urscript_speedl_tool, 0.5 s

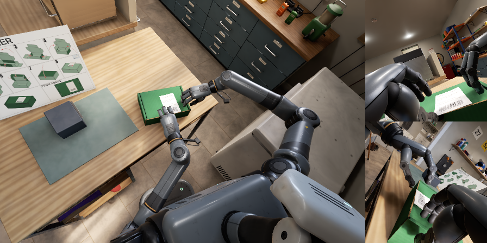R 184 764 458, -34 94 -9, -90 -35 -25, 30, tips 17 24 124, 26 70 125, 6 70 125, -15 70 121. L 81 740 373, -9 70 71, 43 67 -61, 30, tips 17 -24 124, 26 -70 124, 6 -70 124, -15 -70 121. Base. Camera 1645, 18 89 41, 98 -20 0

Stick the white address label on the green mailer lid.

speedl(in_tool([-0.001, -0.003, 0.009, 0.00, 0.00, 0.00]), a=5) # right
rq_move(176) # right
set_thumb([0.000, 0.000, 0.000]) # right
set_index([0.000, 0.000, 0.000]) # right
set_middle([0.000, 0.000, 0.000]) # right
set_ring([0.000, 0.000, 0.000]) # right
speedl(in_tool([-0.001, 0.013, 0.039, 0.09, -0.06, -0.07]), a=5) # left
rq_move(175) # left
set_thumb([0.000, 0.000, 0.000]) # left
set_index([0.000, 0.000, 0.000]) # left
set_middle([0.000, 0.000, 0.000]) # left
set_ring([0.000, 0.000, 0.000]) # left
set_base([0.000, 0.000, 0.000])
